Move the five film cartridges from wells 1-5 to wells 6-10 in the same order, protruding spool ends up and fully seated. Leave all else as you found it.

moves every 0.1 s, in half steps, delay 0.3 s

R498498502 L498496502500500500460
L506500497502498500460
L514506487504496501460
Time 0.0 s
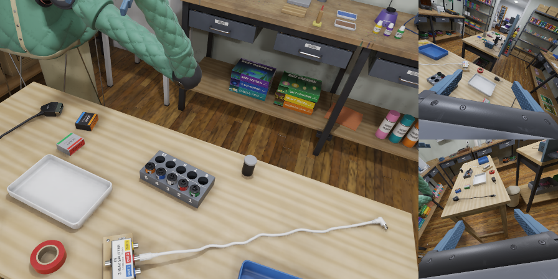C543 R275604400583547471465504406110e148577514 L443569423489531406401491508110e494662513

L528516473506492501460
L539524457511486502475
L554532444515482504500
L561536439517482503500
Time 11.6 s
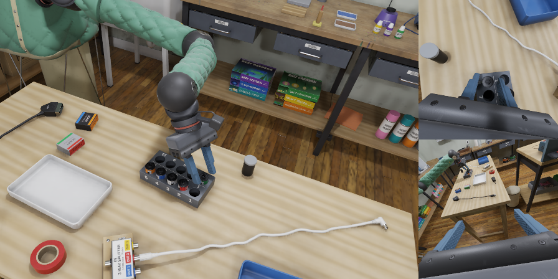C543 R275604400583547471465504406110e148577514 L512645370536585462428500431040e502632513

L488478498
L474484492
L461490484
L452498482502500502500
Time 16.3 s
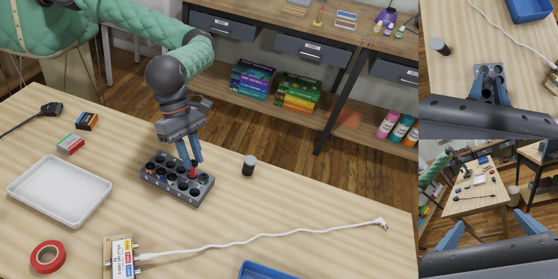C543 R275604400583547471465504406110e148577514 L505638373536586463428500430024e502631513

hold
L499500504
L499504504
L499506504
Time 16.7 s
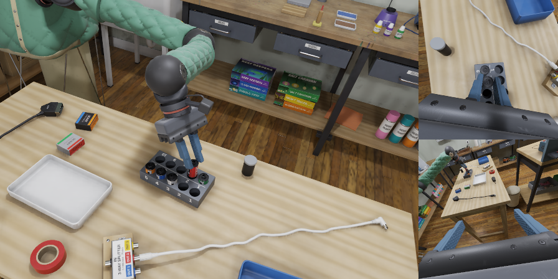C543 R275604400583547471465504406110e148577514 L505638374536586463428500430024e503630513

L499504504
L499502504
L501500504
L500502502
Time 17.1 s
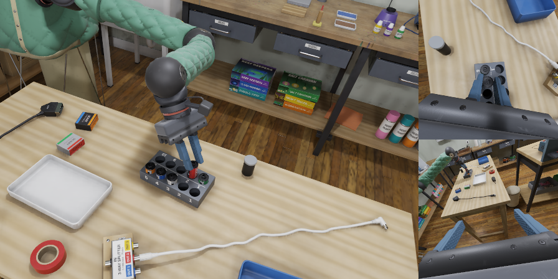C543 R275604400583547471465504406110e148577514 L505639374536586463428500430024e503630514

L498506502
L499508504
L499508504
L501508504
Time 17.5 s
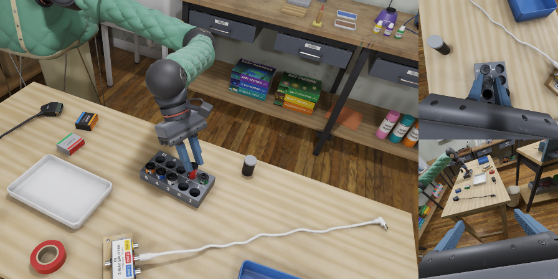C543 R275604400583547471465504406110e148577514 L505640374536586463428500430024e503630514

L499508504
L499506504
L499506504
L501508504
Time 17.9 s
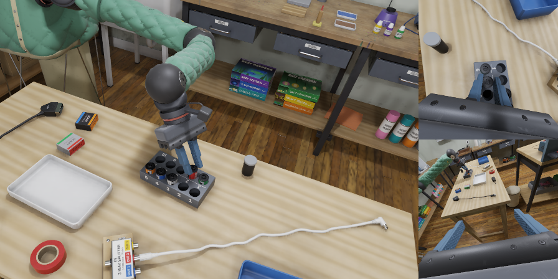C543 R275604400583547471465504406110e148577514 L505643374536586463428500430024e503630514

L501508504
hold
hold
L499498504500500500515
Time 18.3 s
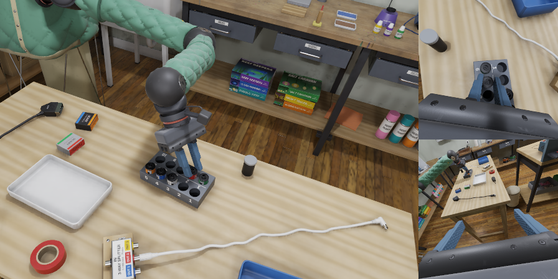C543 R275604400583547471465504406110e148577514 L505646373536586463428500430024e503630515

hold
hold
hold
hold
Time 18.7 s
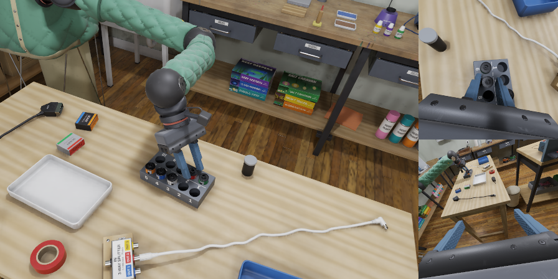C543 R275604400583547471465504406110e148577514 L505646374536586463428500430039e503630515

L501488506
L501482504
L499476504
L497476505
L492474501500500500500
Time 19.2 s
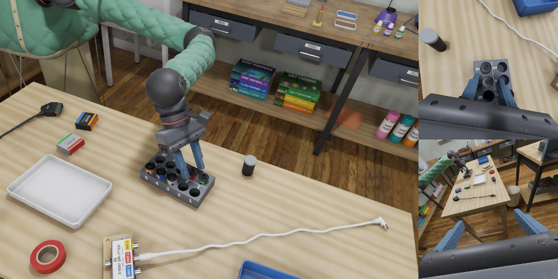C543 R275604400583547471465504406110e148577514 L505644374536586463428500430039e503630515

L483478495
L467488487502500502500
L457496483
L452502482
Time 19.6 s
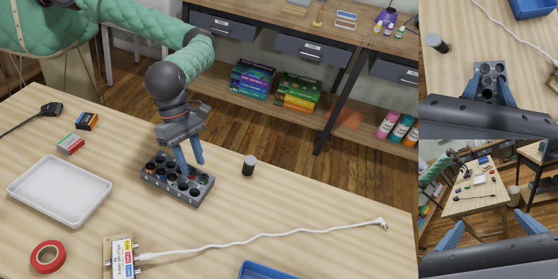C543 R275604400583547471465504406110e148577514 L503640373536586463428500430039e502631512

L459504485500500500500
L474502492
L488498498
L496498503
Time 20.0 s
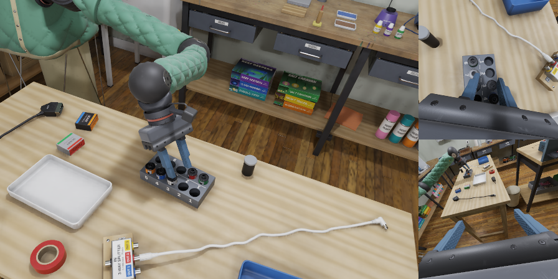C543 R275604400583547471465505406110e148577514 L495641369535586464428500430039e499637506

hold
hold
hold
L498502502
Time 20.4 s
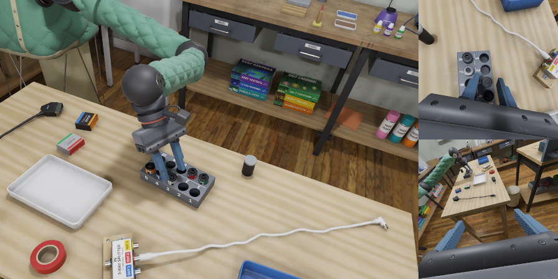C543 R275604400583547471465504406110e148577514 L493641368535586464428500431039e497639504

L498508502
L498512502
L499514504
L499510504
L498504502
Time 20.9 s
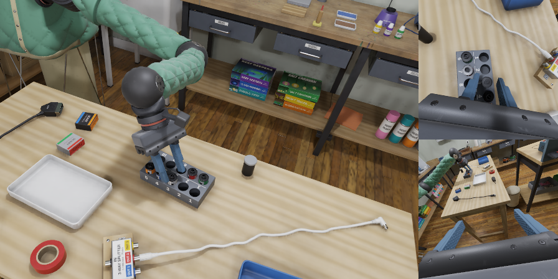C543 R275604400583547471465504406110e148577514 L493643368535586464428500430039e497639504

L498500502
L498498502500500500477
hold
hold
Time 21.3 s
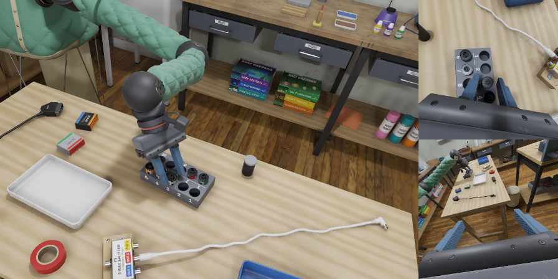C543 R275604400583547471465504406110e148577514 L493646368535586464428500430039e498639505

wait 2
L501492504
L501484504500500500490
L499472504
L498466502
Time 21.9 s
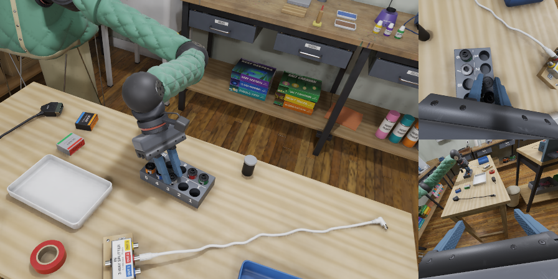C543 R275604400583547471465504406110e148577514 L493646368535587464428500430024e498639505

L498462502
L499464504
L501468508
L507478515
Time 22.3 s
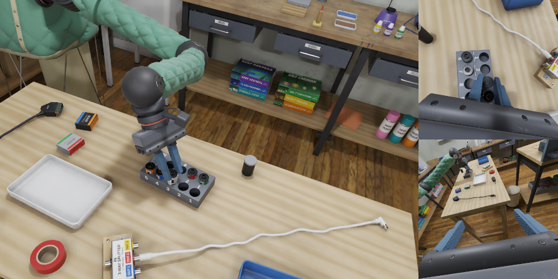C543 R275604400583547471465504406110e148577514 L493642368535587464428500431024e497638504

L513488526
L516496534
L518502537e515490528
R498496502 L518506536e515486530
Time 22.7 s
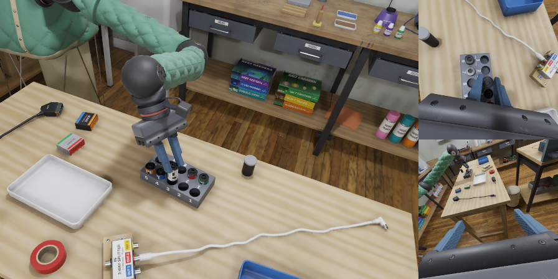C543 R275604400583547471465505406110e148577514 L493636369535587464428500430024e497637504

L511506527
L505502515
L501502508
hold
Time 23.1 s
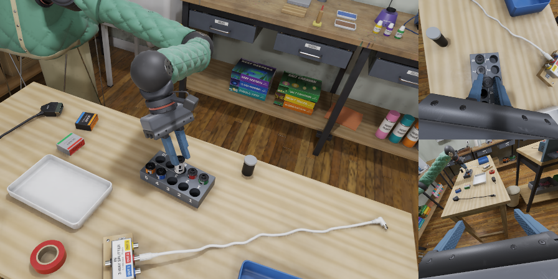C543 R275604400583547471465504406110e148577514 L497637376535587464428500430024e502631512

R498498502
hold
hold
L499500504
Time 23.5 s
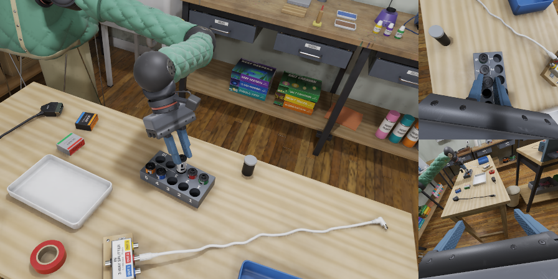C543 R275604400583547471465505406110e148577514 L498638377535587464428500430024e503629515

L499504504
L499504504
L501502504
L501500504
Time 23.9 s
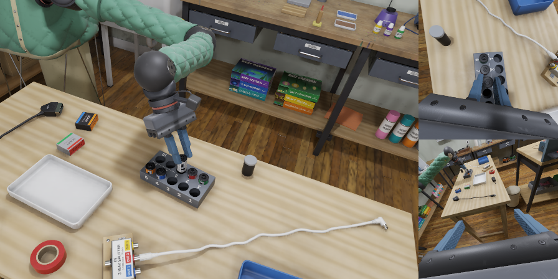C543 R275604400583547471465504406110e148577514 L498638377535587464428500430024e504629515

L499500504
L499504504
L499506504
L501508504
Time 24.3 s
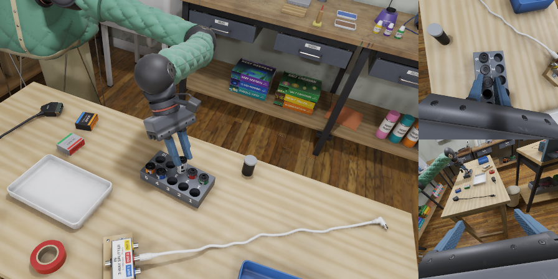C543 R275604400583547471465504406110e148577514 L498640377535587464428500430024e504628516

L499508504
L499508504
L499506504
L501508504
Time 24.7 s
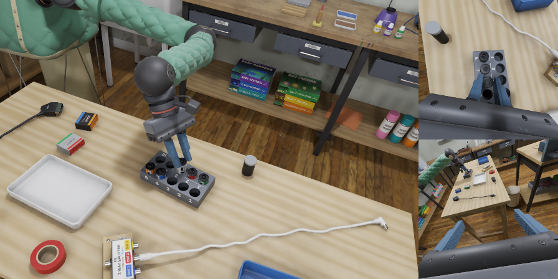C543 R275604400583547471465504406110e148577514 L498642377535587464428500430024e504628516

L501508504
L499508504
L499506504
hold
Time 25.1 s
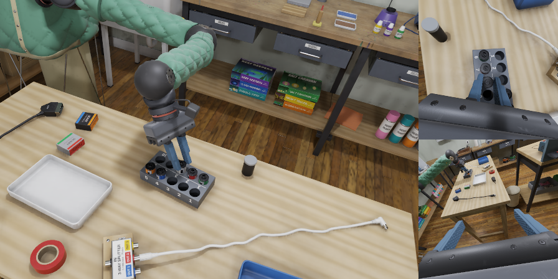C543 R275604400583547471465504406110e148577514 L498644377535587464428500431024e504628517

L501498506
hold
hold
hold
